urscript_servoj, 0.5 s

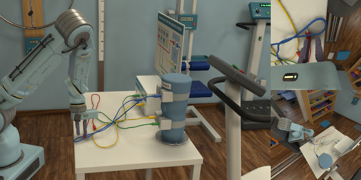R joints 76 39 54 141 -83 51 -14, 304 -202 25, -14 -11 -98, -59 81 -1, 17. Torso joints 527. Base. Camera -817 -719 673, 91 23 -35, 26 -96 4
servoj([1.3312, 0.6875, 0.9342, 2.4535, -1.4441, 0.8821, -0.2397])
rq_move(195)
set_torso([0.527])
set_base([0.000, 0.000, 0.0000])

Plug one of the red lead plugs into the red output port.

servoj([1.3325, 0.6912, 0.9323, 2.4515, -1.4379, 0.8866, -0.2512])
rq_move(255)
set_base([0.000, 0.000, 0.0001])
